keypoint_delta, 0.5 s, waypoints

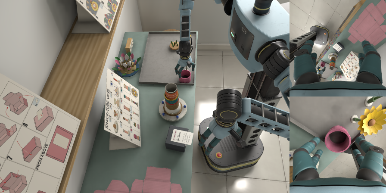R 91 1271 1067, -1 100 0, 87 1 49, 84, tips 18 -50 131, 19 51 131, -19 51 131, -19 -51 131. L 151 818 368, 0 100 0, -89 0 -46, 112, tips 19 66 131, 19 -66 131, -19 -66 131, -19 66 131. Base. Camera 1362, -11 81 57, 99 14 0

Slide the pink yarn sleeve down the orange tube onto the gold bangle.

R500536498500500500500500500t500499500i500500500m500500500r500500500 L500500499499501502501501499 B500500500
